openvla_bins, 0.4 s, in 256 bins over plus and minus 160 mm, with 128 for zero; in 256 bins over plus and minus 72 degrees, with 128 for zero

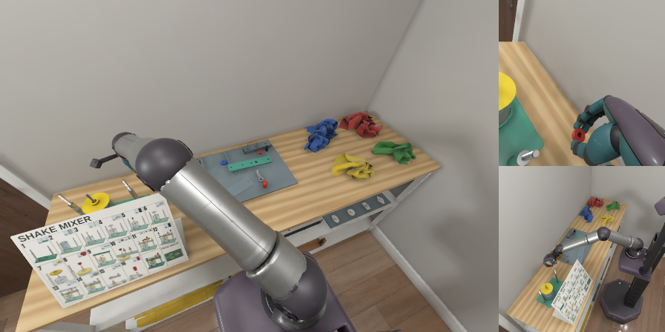R -467 13 835, 0 66 75, -66 -56 49, 16, tips 15 31 124, 24 61 125, 7 63 125, -10 42 56, -22 42 51. Base. Camera 833, 0 -66 -75

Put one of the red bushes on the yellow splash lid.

66 150 90 128 121 119 2 128 128 128 128 128 128 128 128 128 128 128 128 128 128 128 128 128 128
